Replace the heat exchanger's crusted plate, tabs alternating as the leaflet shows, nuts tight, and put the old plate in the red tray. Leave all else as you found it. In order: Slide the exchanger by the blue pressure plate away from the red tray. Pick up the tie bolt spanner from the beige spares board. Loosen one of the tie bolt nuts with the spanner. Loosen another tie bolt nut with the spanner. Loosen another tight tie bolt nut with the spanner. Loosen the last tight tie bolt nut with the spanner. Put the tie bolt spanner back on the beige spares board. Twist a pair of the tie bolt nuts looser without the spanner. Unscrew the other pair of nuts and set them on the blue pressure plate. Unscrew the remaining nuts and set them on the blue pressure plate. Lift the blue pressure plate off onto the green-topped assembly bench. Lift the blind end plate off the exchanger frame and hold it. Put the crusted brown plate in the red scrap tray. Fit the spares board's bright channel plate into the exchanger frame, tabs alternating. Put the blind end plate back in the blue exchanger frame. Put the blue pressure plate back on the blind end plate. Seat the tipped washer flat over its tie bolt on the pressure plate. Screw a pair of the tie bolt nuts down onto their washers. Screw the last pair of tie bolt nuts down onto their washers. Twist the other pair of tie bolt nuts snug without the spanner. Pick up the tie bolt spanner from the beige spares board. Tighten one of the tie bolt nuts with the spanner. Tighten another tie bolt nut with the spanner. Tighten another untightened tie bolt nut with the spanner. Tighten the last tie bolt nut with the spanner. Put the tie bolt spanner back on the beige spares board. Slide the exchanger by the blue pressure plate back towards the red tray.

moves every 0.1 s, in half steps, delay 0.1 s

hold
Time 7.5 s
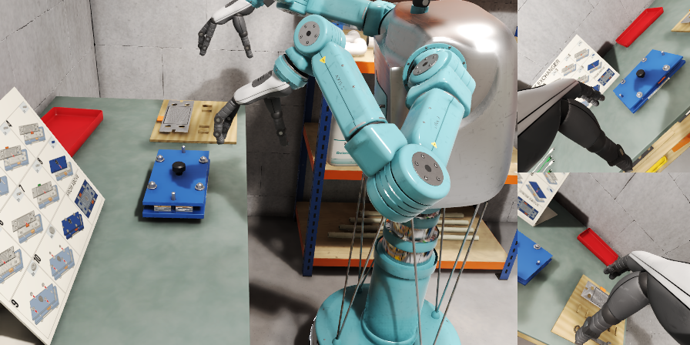C529 R485591569500600500400500507096t515488623i521606624m504606625e530568633 L504602469500600500600500494096t515512623i524395624m506394625e562592415

hold
Li501500500
Li502500500m501500500
Lm502500500
Li502500500
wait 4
Rm500498500
Ri498500500m500481499
Ri496500500m500456485
Ri495500500m501444462
Ri496500500m502456456
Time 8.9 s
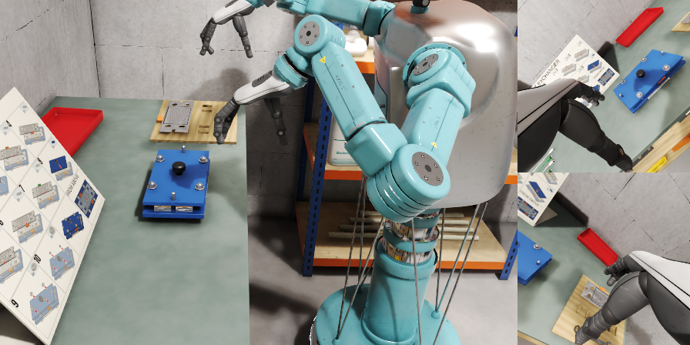C529 R485591569500600500400500507081t515488623i518606624m504564611e530568633 L504602469500600500600500494096t515512623i524395624m506394625e562592415

Rm502480467
Rm501495485
Rm501498493
Rm500500495
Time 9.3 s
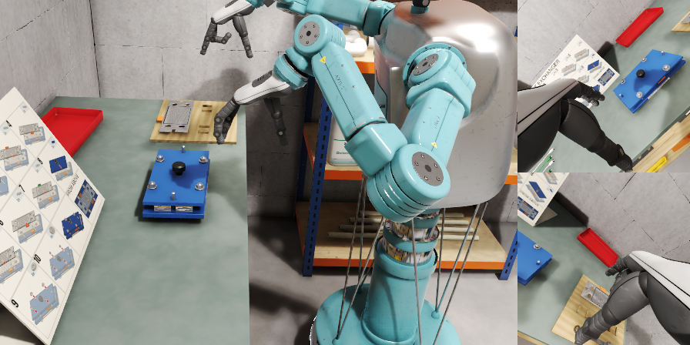C529 R485591569500600500400500507072t515488623i516605624m506544578e530568633 L504602469500600500600500494096t515512623i524395624m506394625e562592415

R500508500 L500506500
R497524500e499504507 L497522500e501512496
R497540500e495514509 L497540500e500524492
R497548500e490526510 L497548500e498534490
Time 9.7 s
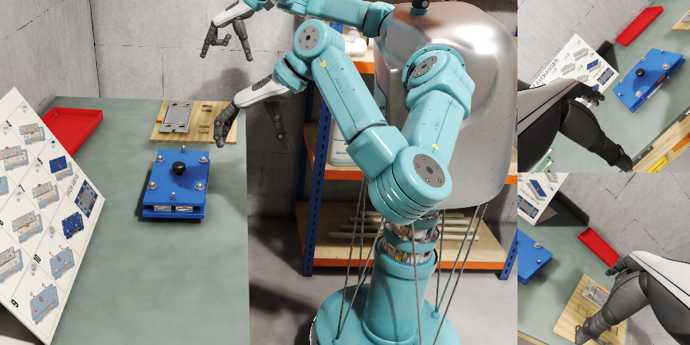C529 R485596569500600500400500507072t515488623i516605624m506544574e530569635 L504607469500600500600500494096t515512623i524395624m506394625e562595414

R500540500e489530506 L500542500e500530492
R503526500e493520504 L503526500e501518493
R504508501e499502504 L504510498
R503498500 L503500500
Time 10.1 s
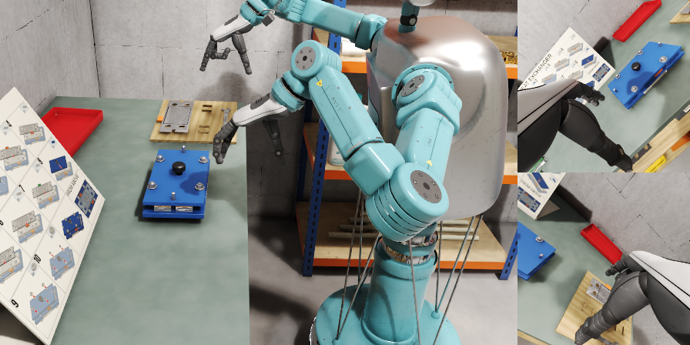C529 R485601569500600500400500507072t515488623i516605624m506544574e528573636 L504613469500600500600500494096t515512623i524395624m506394625e562599413

hold
hold
hold
R499502504i500497501 L496502502i500502501
R500502530500496500500t500506501i500489501 L482502513t500495501i500509501m500506500
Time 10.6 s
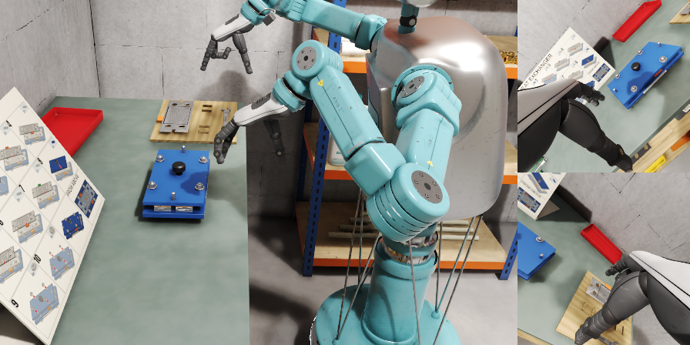C529 R485601569500600500400500507072t515488623i516605624m506544574e529573636 L504613469500600500600500494096t515512623i524395624m506394625e562599413

R499502559500494500500t500511502i500484500 L464500529t500489501i500514501m500512500
R500504582500492500500t500512501i500486496 L453502544t500489501i500512500m500512500e429516538
R501508589500492500500t500511500i500488489 L449504548t500487500i500510499m500512500e433504539
R503510593500490500500t500510494i500488484 L446506548t500488500i500511500m500512500e439496539
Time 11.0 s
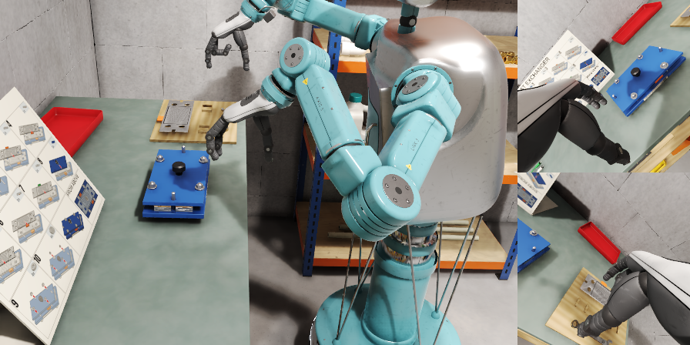C529 R485602582500600500400500502052t515499625i516588623m506544574e536576649 L496613476500600500600500494079t515501624i524409625m506405625e549603420

R502512598500490500500t500511488i501489487 L444508551t500488500i500512500m500512500e439500544
R500518602500490500500t500512483i501490492 L439510553t500487500i500506500m500512500e441506549
R502524603501488499500t500510487i501491498 L439512553t500496500i500505500m500505500
R500530602501488499500t501511492i501495500 L439516553t500497500i500503500m500505500
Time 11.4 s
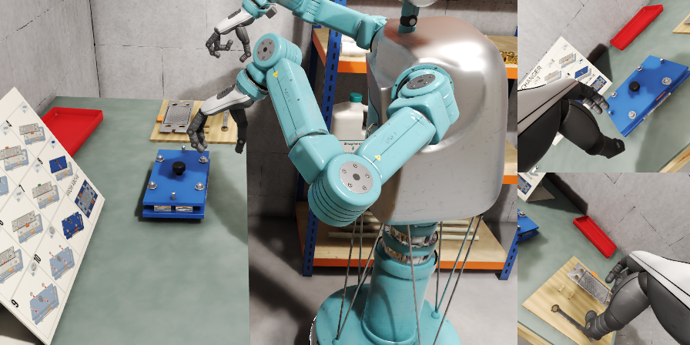C529 R486605602500600500400500495030t516513612i517574608m506544574e550581663 L484615486501600500600499494052t515487624i524420625m506419625e536604430

R500534599499490499500t501510497i500496500 L441520551t500497500
R500542593500490500500t500502499i500496499 L444526551t500493499i500503499m500504499
R503498500500500500500t500506498i501490496m500500497 L508496500500500500500t500499500i500501500m500501500
Rt501512496i503484493 Lt500496500i500503500m500503500
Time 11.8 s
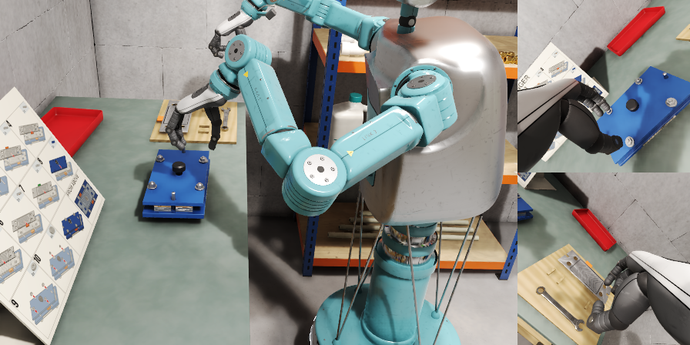C529 R485608613500600500401500490019t516522607i517568607m506544574e556583668 L473619496501600500600499493044t515483624i524424625m506423625e530606438

Rt502518493i503483491m500500497 Lt501487498i499507500m500507499
Rt502516494i502489495m500500497 Lt502475495i499512498m500512497
Rt502512496i501496499m500500497 Lt502475493i499511497m500511496
Rt499491504i497514507m500500502 Lt499509502i501496501m501496502
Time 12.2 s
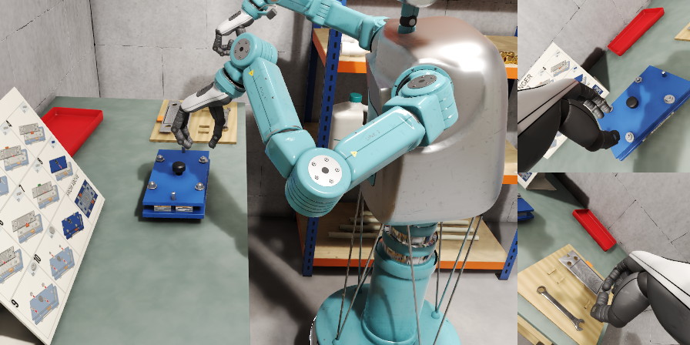C529 R485609613500600500401500490000t518538601i520552600m506544570e556583668 L477617492501600500600499494020t517467622i523432624m506432623e531605435

Rt499487505i497516507m500500502 Lt498521504i501489502m501489503
Rm500501503
Rm500500502 Lm500495500
Rt500497501m500500503
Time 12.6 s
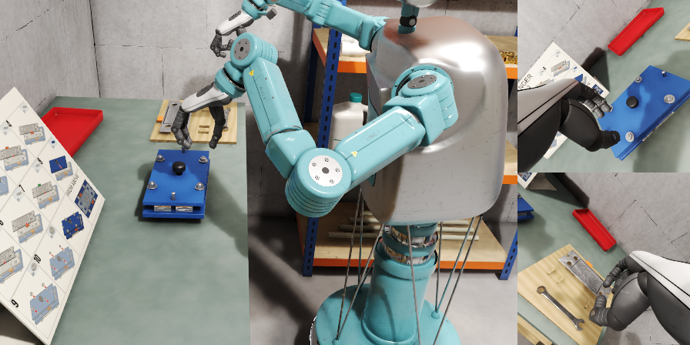C529 R485609613500600500401500490013t517528606i517567607m506544572e556583668 L477617492501600500600499494042t515481624i524424625m507424625e531605435

Lt500501500
hold
R500502500497500500500
R503506494493500496500
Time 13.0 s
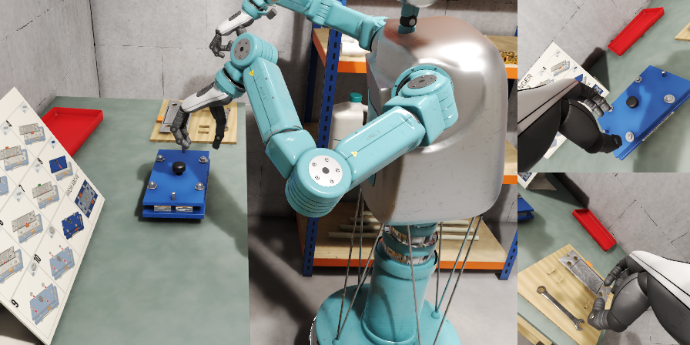C529 R485609612500600500401500489015t517526606i517568608m506544574e556583668 L477617492501600500600499494045t515483624i524424625m507423625e532605435

R505512483487502493500
R508516471478502491500
R510518460471502487500
R510518452464504483500e499506499
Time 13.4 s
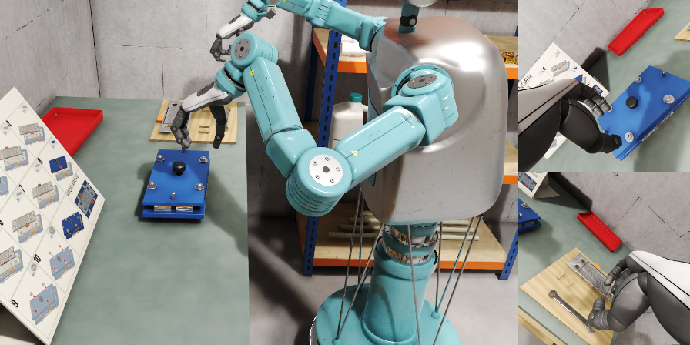C529 R487612607507599486401506490015t517526606i517568608m506544574e555585668 L477617493501600500600499494045t515483624i524424625m507423625e531605435

R514518442457508479500e499506499
R516516433448510473500e499514499
R518512429442514468500e496520499
R513500427437518462500e494522497
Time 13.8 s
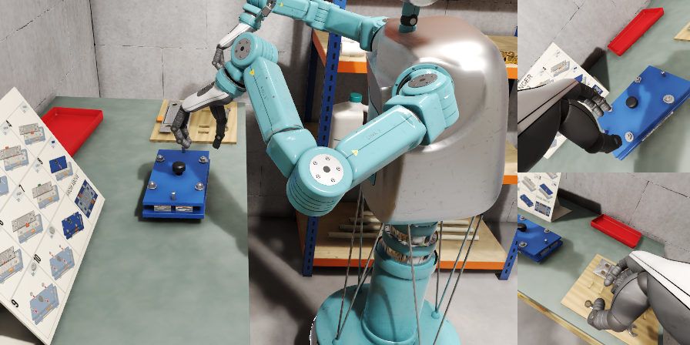C529 R491614592522585452403521493015t517526606i517568608m506544574e555587667 L477617492501600500600499494045t515483624i524424625m507423625e532605435

R512492429432522455500e497524497
R506482432426528450500e498524496
R498474438422534443500e500526497
R483470448419538435500e498530496
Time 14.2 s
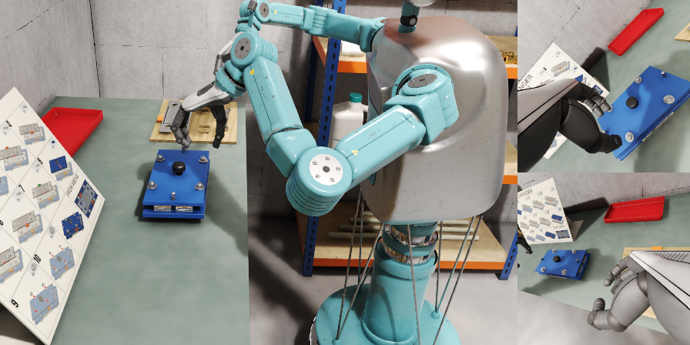C529 R493609576531539414414551492015t517526606i517568608m506544574e554592666 L477616493501600500600499494045t515483624i524424625m507423625e532605435

R465466464417544428500e498532496
R447468483417548419500e501534496
R431478504415552412500e501534496 L500500500
R413494525415556406500e503534494
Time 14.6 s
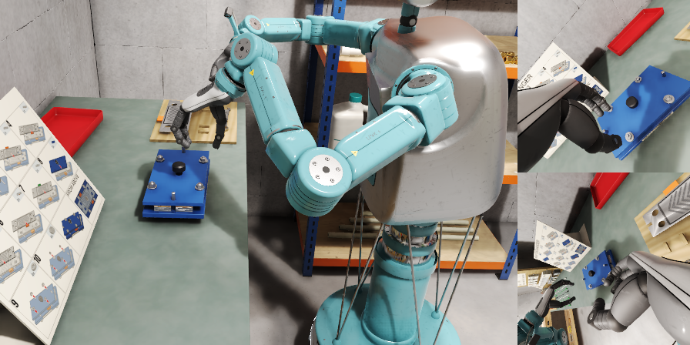C529 R481600572501471404448582475015t517526606i517568608m506544574e554599665 L477617492501600500600499494045t515483624i524424625m507423625e532605435

R405482540418556420500e500528494
R405434543425556454500e493514490
R411398545434558477500
R421392555440558482500
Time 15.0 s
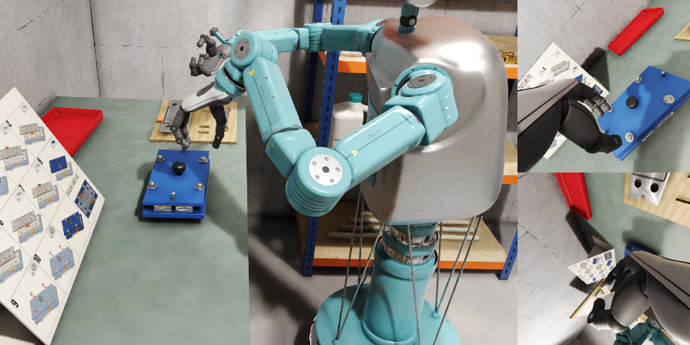C529 R460588582451436441465577446015t517526606i517568608m506544574e552603663 L477616493501600500600499494045t515483624i524424625m507423625e532605435

R431410564441556478500
R443428570441554475500e478498485
R456446571444552469500e478502482
R467464565444548464500
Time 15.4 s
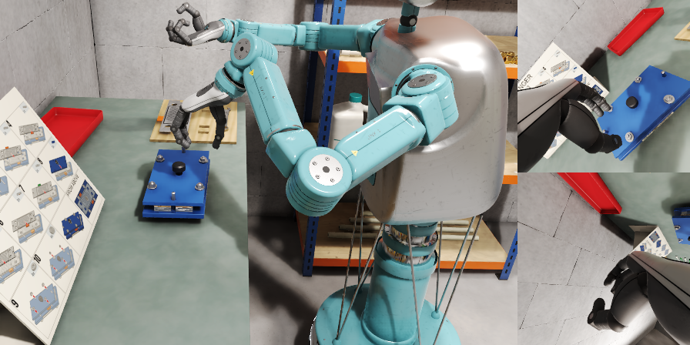C529 R446573598425434494454559433015t517526606i517568608m506544574e548602660 L477617492501600500600499494045t515483624i524424625m507423625e532605435

R476474555438542458500
R486490541435536455500e467496471
R498508528436532451500e466500469
R502538532430528446500e475500474
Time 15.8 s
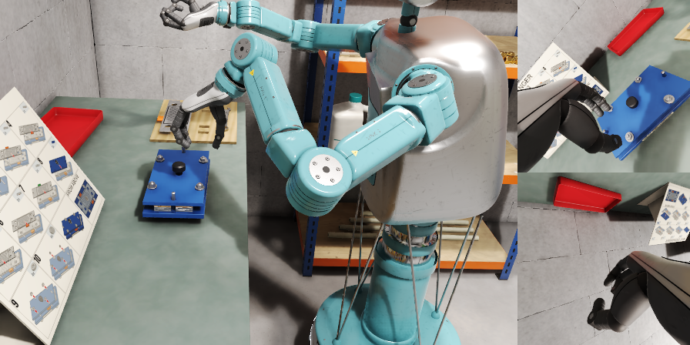C529 R442572609413469538451542423015t517526606i517568608m506544574e542601655 L477617492501600500600499494045t515483624i524424625m507423625e532605435

R501564545416530446500e487498488
R502582554406534448500e496500496
R507582548406538451500e500500500
R515576536412540453500e500498500
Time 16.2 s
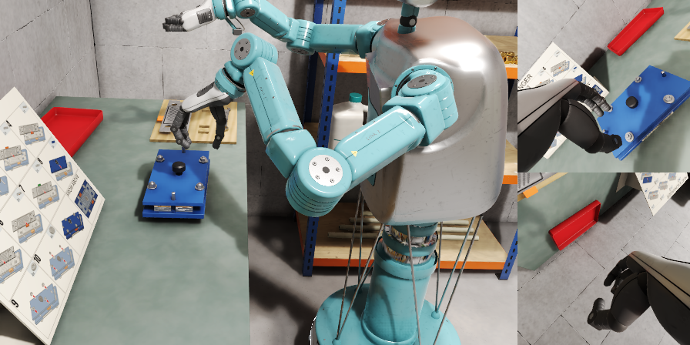C529 R444589619424532557443510418015t517526606i517568608m506544574e540601653 L477617493501600500600499494045t515483624i524424625m507423625e532605435

R522568526419540457500
R526558519425540460500e500500500
R529550510432540461500e501496501
R530540506438538464500e500496500
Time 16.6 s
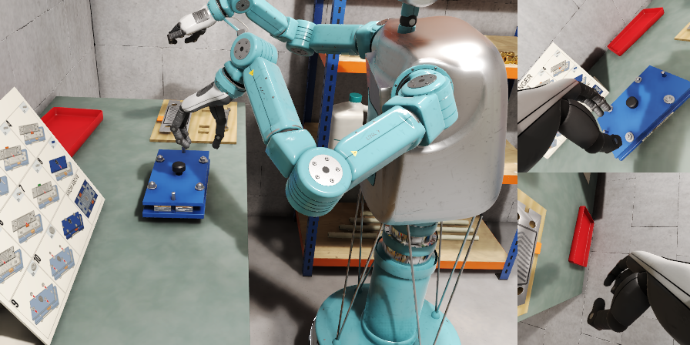C529 R450604623456579543422490439015t517526606i517568608m506544574e541601653 L477617493501600500600499494045t515483624i524424625m507423625e532605435

R530534500445536468500
R527528498452532469500e500500500
R524522498460530473500e499496501
R521514498465526476500e499498501
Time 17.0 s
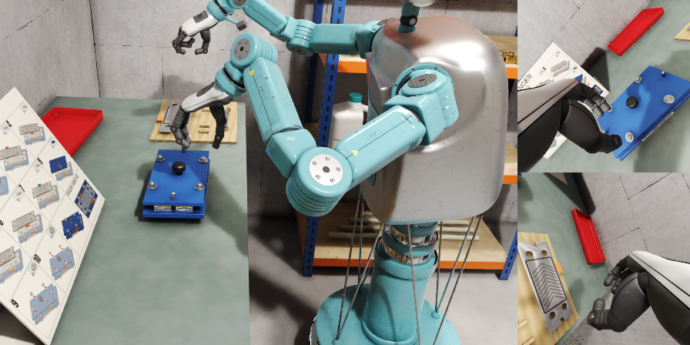C529 R457611621484597519408492463015t517526606i517568608m506544574e541601653 L477617492501600500600499494045t515483624i524424625m507423625e532605435

R520512497471522478500
R515508495477518484500
R511506497484514488500
R507504498490510490500
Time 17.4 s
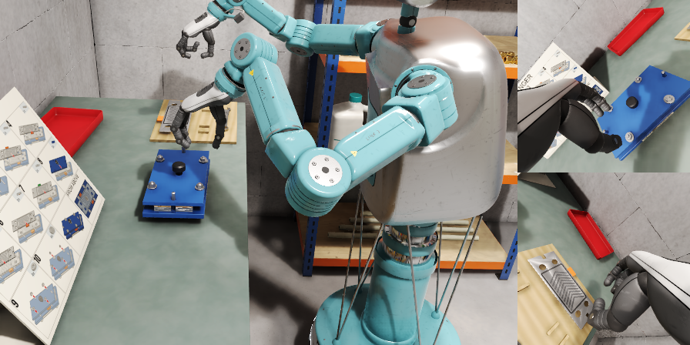C529 R461613620497600503403498477015t517526606i517568608m506544574e540602653 L477617492501600500600499494045t515483624i524424625m507423625e531605435

R504502498494506495500
hold
hold
L497500503
L477506519
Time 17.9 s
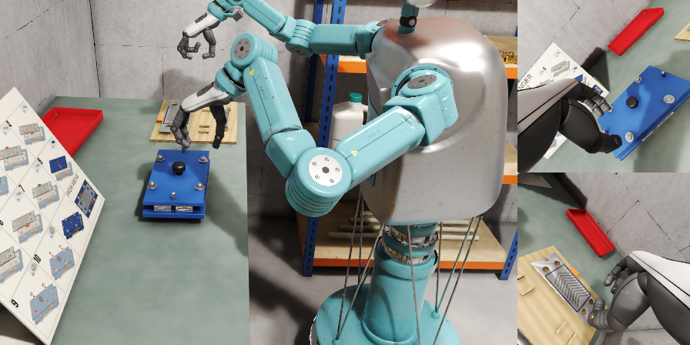C529 R461613620500600500402500480015t517526606i517568608m506544574e540602653 L477617493501600500600499494045t515483624i524424625m507423625e531605436

L455514540
L442530553
L445548550
L457564537500498503500
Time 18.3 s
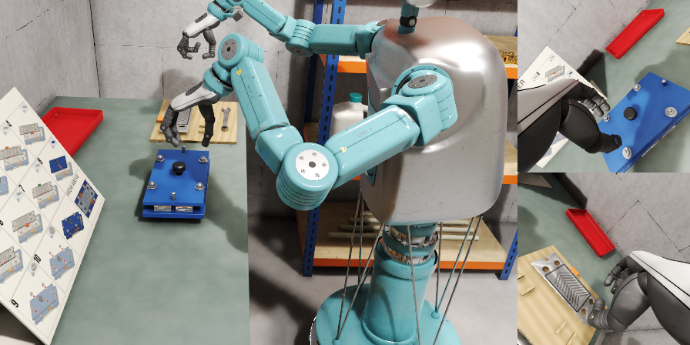C529 R461613620500600500402500479015t517526606i517568608m506544574e540602653 L468621501501600500600499494045t515483624i524424625m507423625e525608445

L472570523
L488560510
L497548503
L500534500
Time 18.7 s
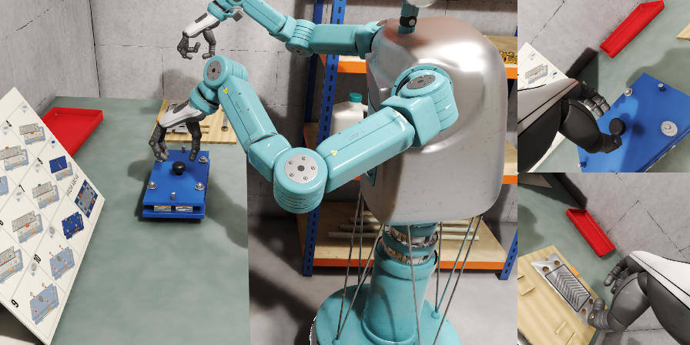C529 R461613620500600500402500479015t517526606i517568608m506544574e540602653 L463634505500600500600500495045t515483624i524424625m507423625e526614447

L500524500e505504494
hold
hold
hold
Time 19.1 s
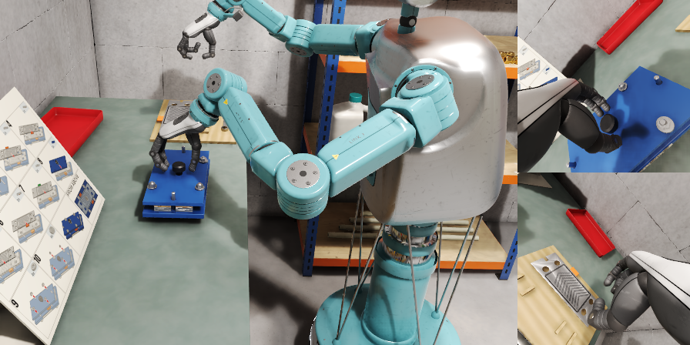C529 R461613620500600500402500479015t517526606i517568608m506544574e540602653 L463638505500600500600500495045t515483624i524424625m507423625e527614446

L500500500
Lt500497500i500503500m500502500
Lt500495500i500505500m500505500
Lt500495500i500505500
Lt500495500i500505500m500505500
Lt500496500i500505500m500505500
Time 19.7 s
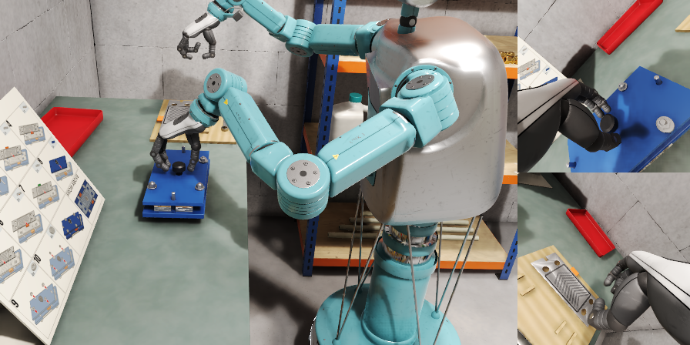C529 R461613620500600500402500479015t517526606i517568608m506544574e540602653 L463638505500600500600500495036t515479624i524428625m507428625e527614446

Lt500496500i500505500
Lt500496500i500505500m500505500
Lt500495500i500505500m500504500
Lt500498500i500505500m500504500
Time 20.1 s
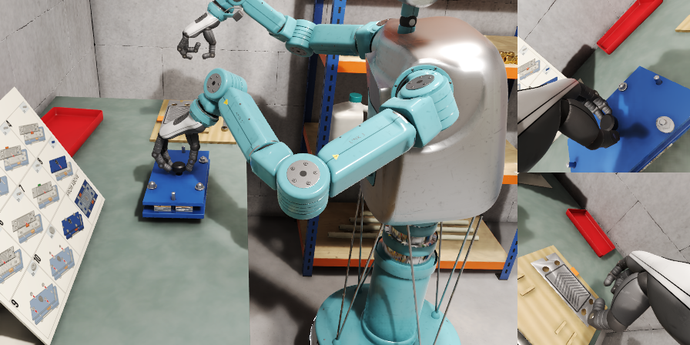C529 R461613620500600500402500479015t517526606i517568608m506544574e540602653 L463638505500600500600500495027t515475625i524434626m507433625e527614446

Lt500501500i500501500m500502500
Lt501488497i499506498m500505498
Lt502475492i498511496m499510496
Lt504466487i498516494m499514494
hold
Li497516495m499514494
hold
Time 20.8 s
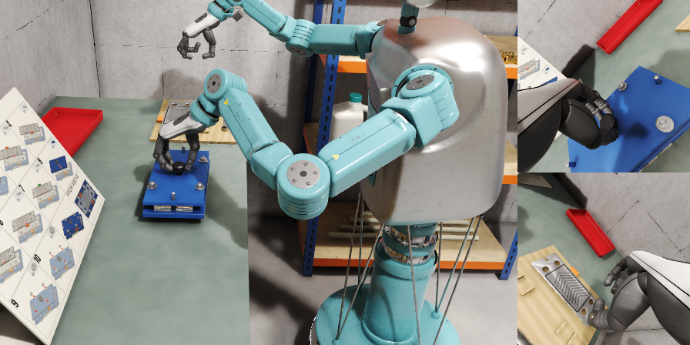C529 R461613620500600500402500479015t517526606i517568608m506544574e540602653 L463638505500600500600500494021t515472624i523436626m505436625e527614446

hold
Li498516494m500514494
L503500500
L510500498
L518500501
L528500502
